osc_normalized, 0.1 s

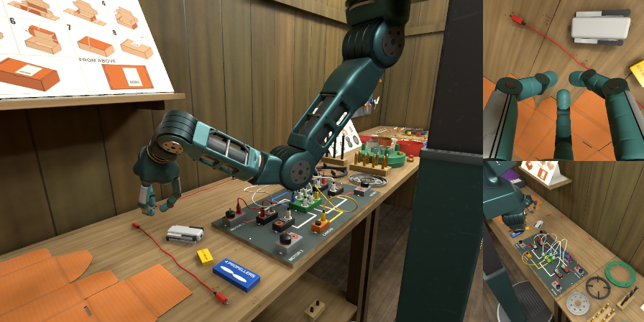R 401 423 124, 33 -1 -95, -94 3 -33, 18, tips 0 -17 153, 15 8 152, -15 8 152. Base. Camera -173 690 396, 69 -68 -27, -71 -71 -3

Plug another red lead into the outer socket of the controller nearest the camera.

[0.000, 0.000, -0.053, 0.000, 0.000, 0.000, 0.76, 0.000, 0.000, 0.000, 0.000, 0.000, 0.000, 0.000, 0.000, 0.000, 0.000, 0.000, 0.000]
